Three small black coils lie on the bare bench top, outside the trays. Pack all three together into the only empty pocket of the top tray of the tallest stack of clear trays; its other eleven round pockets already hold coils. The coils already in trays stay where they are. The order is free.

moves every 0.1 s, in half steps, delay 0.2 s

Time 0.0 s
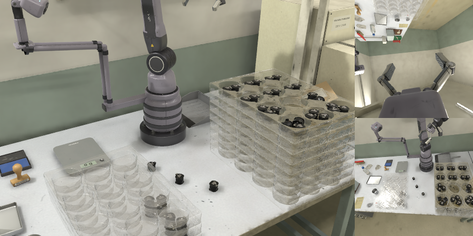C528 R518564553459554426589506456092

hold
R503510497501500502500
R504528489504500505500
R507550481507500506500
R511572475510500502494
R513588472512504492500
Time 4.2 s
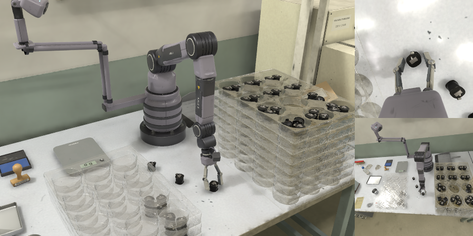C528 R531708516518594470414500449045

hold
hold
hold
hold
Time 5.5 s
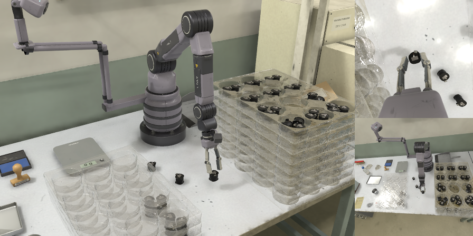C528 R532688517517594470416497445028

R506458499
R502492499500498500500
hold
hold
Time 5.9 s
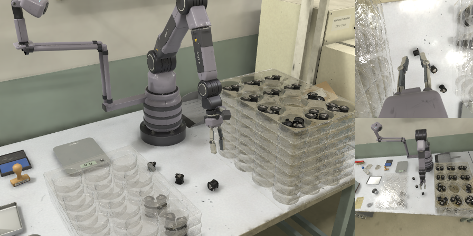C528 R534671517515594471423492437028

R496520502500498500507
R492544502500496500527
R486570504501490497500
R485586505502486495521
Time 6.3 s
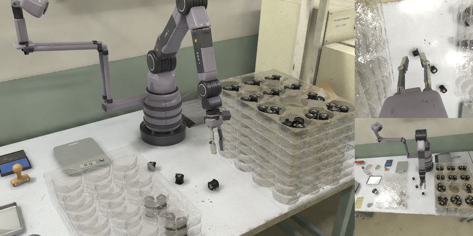C528 R533672517515594471423492436029

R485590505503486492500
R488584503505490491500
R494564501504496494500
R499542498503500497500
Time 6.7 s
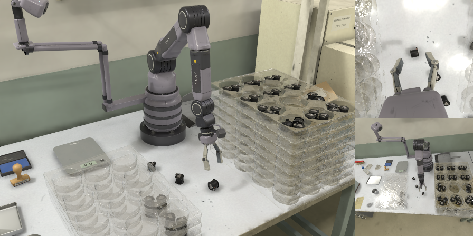C528 R530692518522594474430497429056

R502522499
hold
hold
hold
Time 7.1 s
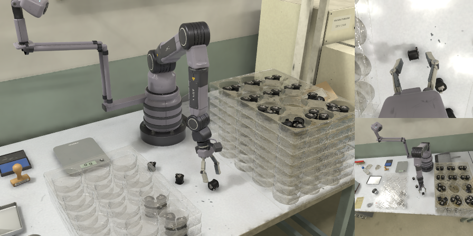C528 R530700518525594476430500428056

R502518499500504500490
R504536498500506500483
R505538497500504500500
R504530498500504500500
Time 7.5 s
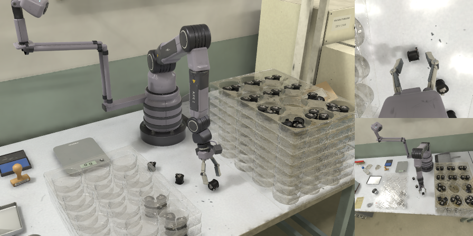C528 R530704518524594476429500430051

R502518499
hold
hold
R500500500500500500481
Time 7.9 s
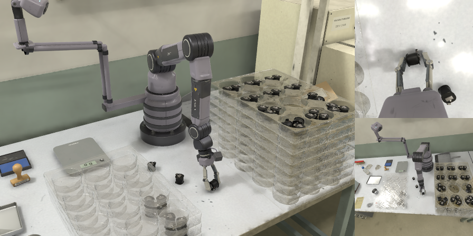C528 R531708518524594475427500431039

hold
hold
hold
hold
hold
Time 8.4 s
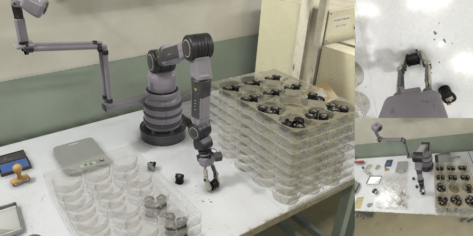C528 R531708518524594475427500431028

R500496500
R498482501
R499462503498498501500
R499438503497498503500
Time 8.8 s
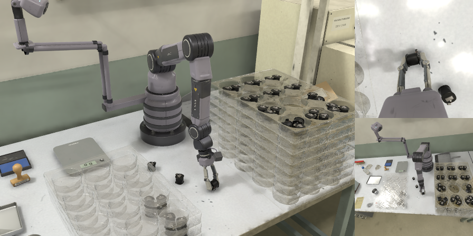C528 R531708518523594475427500431027

R501418502496496506500
R505406502495492509500
R509398500494488511500
R513396499493484514500
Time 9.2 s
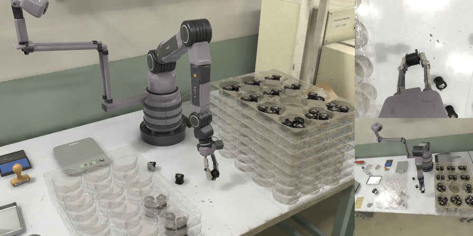C528 R531693518521594473429496429027

R512398497493484514500
R514404498494484511500
R517408499495484509500
R522406499498484505500
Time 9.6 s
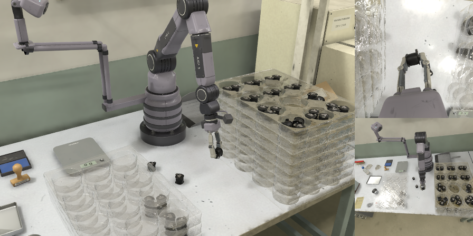C528 R533670518515594470439485422027

R523402498500482504500
R529400502499480503500
R535402504500480500500
R541408507502476499500
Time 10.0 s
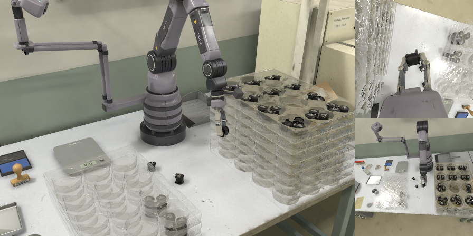C528 R538649518514595471450481415027

R552412513503472497500
R563424517505470496500
R570436523505466496500
R574454527506464495500
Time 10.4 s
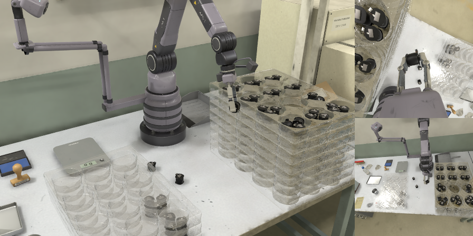C528 R548629520521595475467483407027

R577470528506466495500
R574484527509466496500
R573492528513466499500
R572498531513466499500
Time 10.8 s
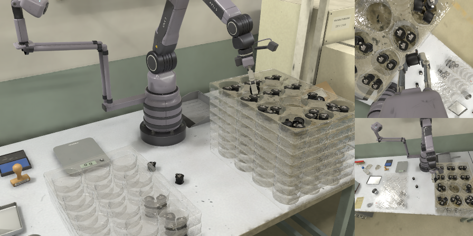C528 R565620526528595486492488401027

R574504532512466497500
R580512534511468495500
R587520535509468496500
R581522533505472496500
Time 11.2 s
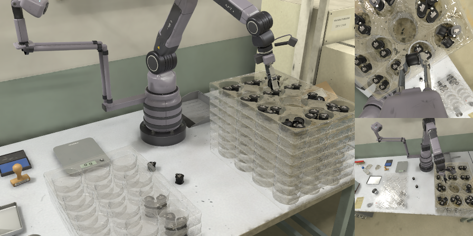C528 R579620532531595501515496401027

R571522529503480497500
R551518520502488499500
R532514512500494500500
R516508506
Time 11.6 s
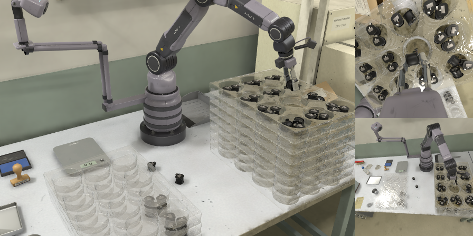C528 R598625539532594513536500407027

hold
R500500500
hold
hold
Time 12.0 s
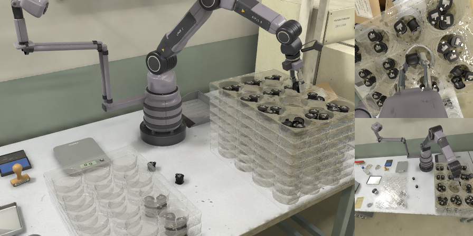C528 R601627541532594513537500407027

R503510497
R506524495
R506534495
R503540497
R502538499
R500532500
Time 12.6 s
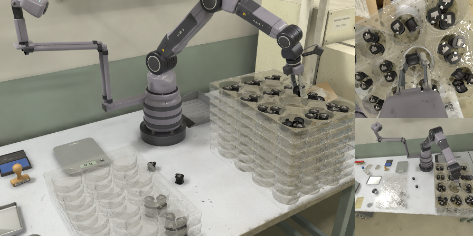C528 R602632540532594513537500407027

R500526500
R500522500
R500518500
R500514500500500500510
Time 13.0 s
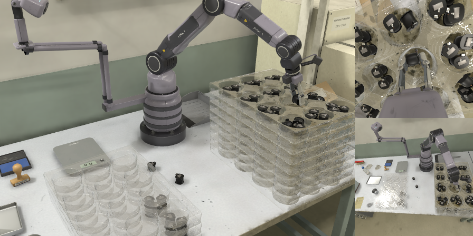C528 R602639540532594513537500407027

R500508500500498500508
hold
R500500500500500500500
hold
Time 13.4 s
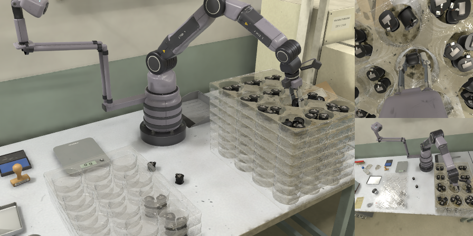C528 R602642540532594513538500408035

hold
R500494500
R500484500
R500470500
R495458498
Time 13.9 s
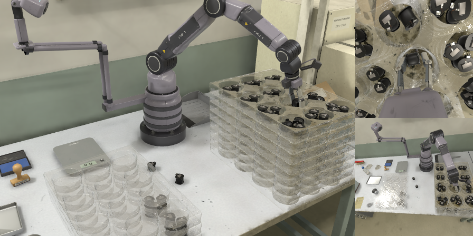C528 R602641540532594513538500407035

R471456494500506500500
R441460487500514500503
R417466483499522503503
R404472483497528503505
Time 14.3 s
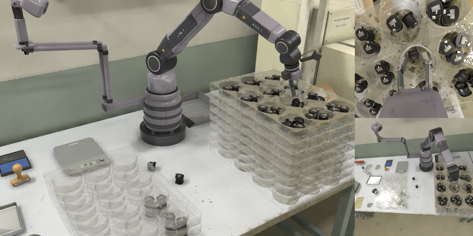C528 R597632539532594512535500406035

R404478483495532504500
R410484482495536503504
R417488483494536501500
R420492484494536501504
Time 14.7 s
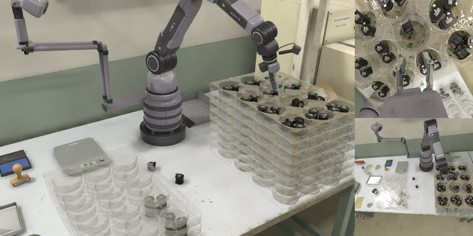C528 R577626535532595502513498401042

R421498486494536501500
R421502486494536501504
R421508486496538502500
R421514486497538503504
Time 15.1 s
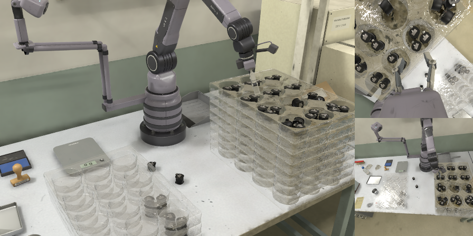C528 R559625532531595489486493401049

R423524487497536503500
R424534489498536501500
R427546490498538501500
R430558493499538503500
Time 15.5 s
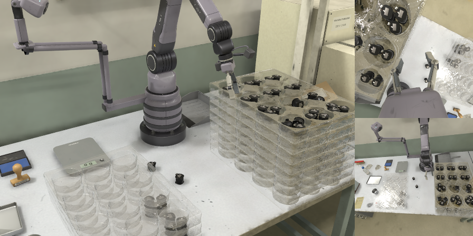C528 R542629529525595479459491409055

R437574496499536503500
R441584496498536501500
R446590498500534500500
R453594502502532499500
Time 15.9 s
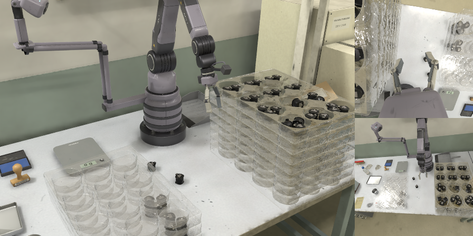C528 R527643527517594472435490425055

R459586501502528499500
R463576502501526497500
R466576503502524495500
R463586502504526494500
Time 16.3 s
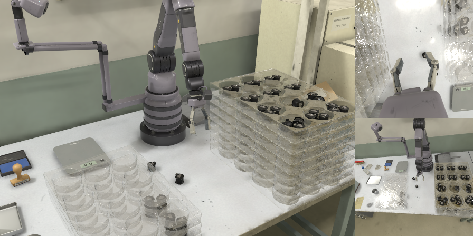C528 R517662527511595470419491442055

R460596503506528493500
R457598502503528492500
R459594501501526493500
R465584501500518496500
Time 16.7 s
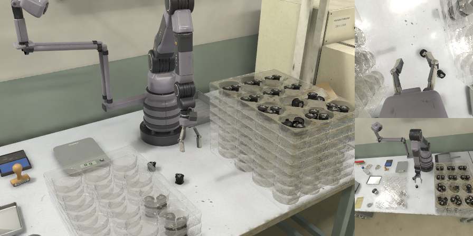C528 R509682528510595470409497459055

R471568500499512498500
R481546498500508500500
R492526497500504500500
R497512499
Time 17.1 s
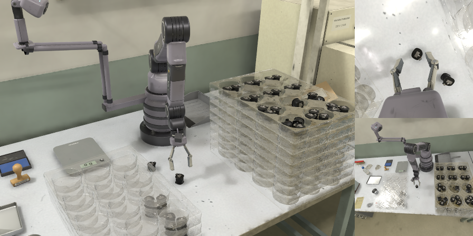C528 R502699528509595469404500471055

hold
hold
R503512497500500500495
R504526494500500500490
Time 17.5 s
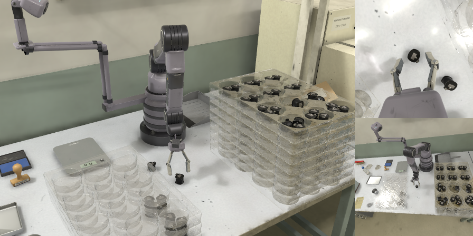C528 R501701528509595469404500472055

R502530495
R501524497
R499514498
hold
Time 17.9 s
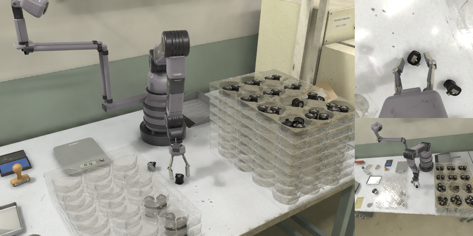C528 R502706527509595469404500472045

R500500500
R501500502500500500483
hold
R500500500
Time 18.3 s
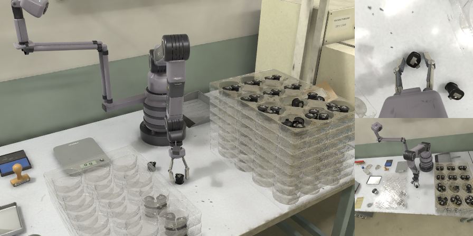C528 R502708527509595469404500472045

hold
hold
hold
R500496500
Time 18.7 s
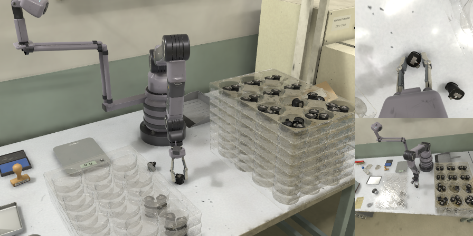C528 R502708527509595469404500472032

R505480502500498500500
R512462503501496502500
R522438501501494502500
R533418500500492500500
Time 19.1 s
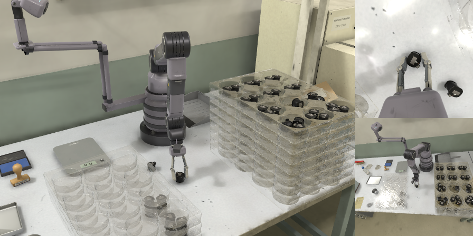C528 R503703527509595469404500471032

R541406499501494497500
R543402498503498497500
R542400496503504497500
R544400495500510496500
